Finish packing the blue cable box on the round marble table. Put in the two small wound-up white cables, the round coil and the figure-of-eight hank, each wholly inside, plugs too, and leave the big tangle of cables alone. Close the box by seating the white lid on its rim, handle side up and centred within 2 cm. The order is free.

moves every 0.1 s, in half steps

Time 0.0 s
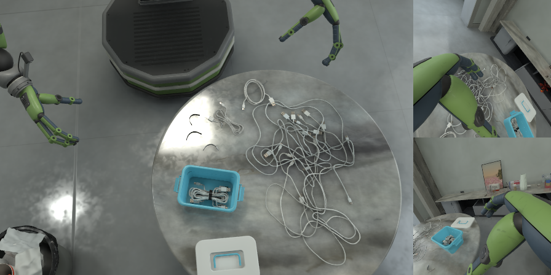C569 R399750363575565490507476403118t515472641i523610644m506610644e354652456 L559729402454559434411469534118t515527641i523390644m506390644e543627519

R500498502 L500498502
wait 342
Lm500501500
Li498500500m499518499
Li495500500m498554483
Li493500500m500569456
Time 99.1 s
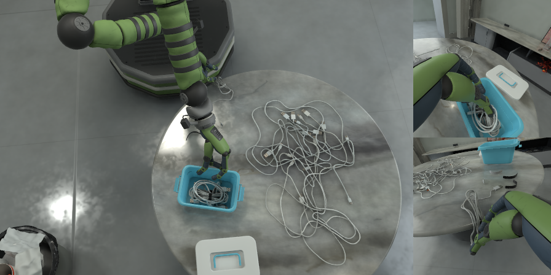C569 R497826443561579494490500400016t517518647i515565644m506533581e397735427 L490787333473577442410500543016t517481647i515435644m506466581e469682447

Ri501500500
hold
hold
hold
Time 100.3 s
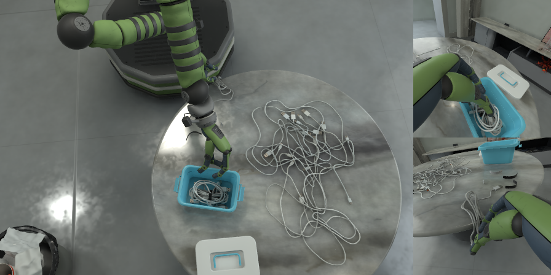C569 R497826443561579494490500400015t517518647i515564643m506533582e397735427 L492787335472577442410500544015t517480647i515435644m506466581e471680447

L543492577498514512500
Ri500500501 L549488597498518516500
L554484613496522520500
L556484621496524522500
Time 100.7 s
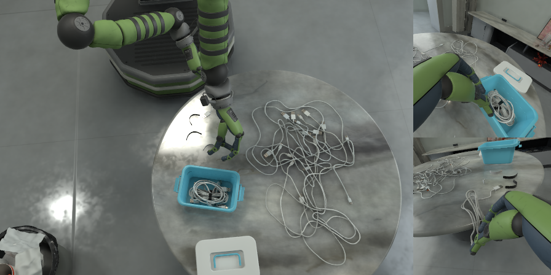C569 R497826443561579494490500400015t517518647i515564644m506533582e397735427 L499786351461574445414493551015t517480647i515435644m506466581e497667448

L556488629496524522500
L554496631498522524500
L550504635498518524500
L544516637500516526500
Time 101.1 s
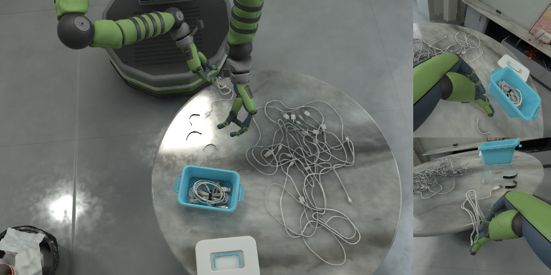C569 R497826443561579494490500400015t517518647i515564644m506533581e397735427 L507786371447567449422484560015t517480647i515435644m506466581e526661455

L536526640500512526500e629510544
L530536638502508526500e613524536
Ri500501500 L522546638502506526500e600538529
L518550636502504526500e596548525
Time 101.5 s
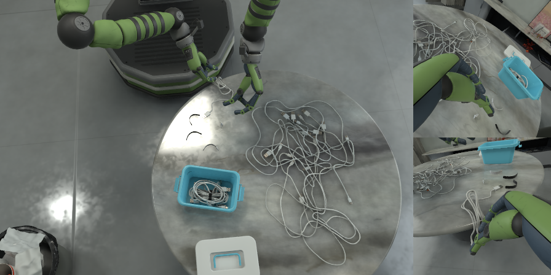C569 R497827443561579494490500400015t517518647i515564644m506533582e397735427 L511791393436559452427473563015t517480647i515435644m506466581e545663461

L514554636502502528500e594556523
L514554634502502528500
L512556634502502528500
L512556632502500526500
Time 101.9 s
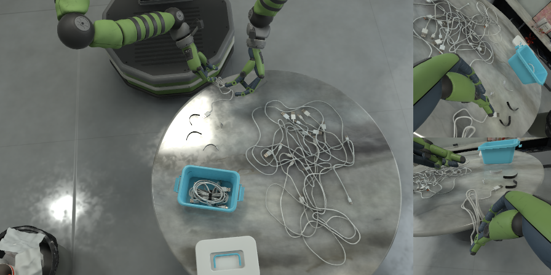C569 R497827443561579494490500400016t517518647i515565644m506533582e397735427 L514800414427550453433462564015t517480647i515435644m506466581e560673465

Ri500500499 L508556626502500524500
L502556610502500522500
L489556586502502516500e546584505
L479554560
